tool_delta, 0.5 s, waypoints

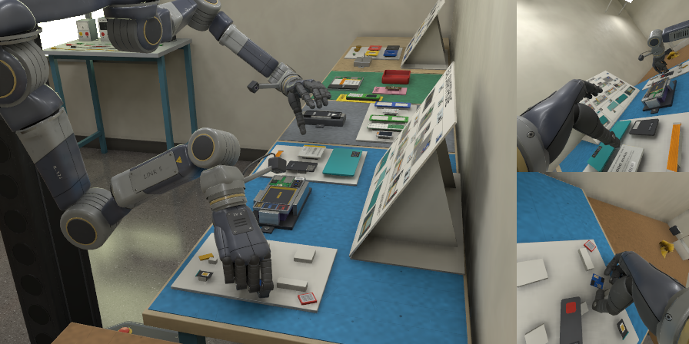R -27 523 717, 0 100 0, 38 0 -93, 19, tips 17 23 106, 17 71 107, 7 44 74, -10 40 66, -22 39 60. L 107 411 1250, 22 64 -74, -19 77 61, 96, tips 15 12 123, 21 -106 124, 4 -106 125, -13 -107 122, -28 -104 102. Base. Camera 528, -2 40 91, 100 4 0

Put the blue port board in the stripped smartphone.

R500500502500500500493t500505500i500495500m500500500r500500500l500500500 L500500500 B500500500
